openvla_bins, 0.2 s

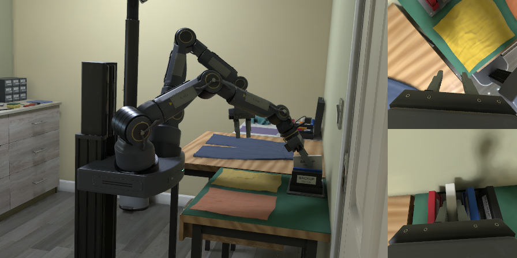R 453 131 1830, 55 84 -1, -25 15 -96, 19. L 216 28 2045, 6 100 -2, -86 4 -51, 46. Base. Camera 1305, 5 -99 -16

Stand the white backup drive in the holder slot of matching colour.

128 137 130 128 128 130 0 128 128 128 128 128 128 106 128 128 128
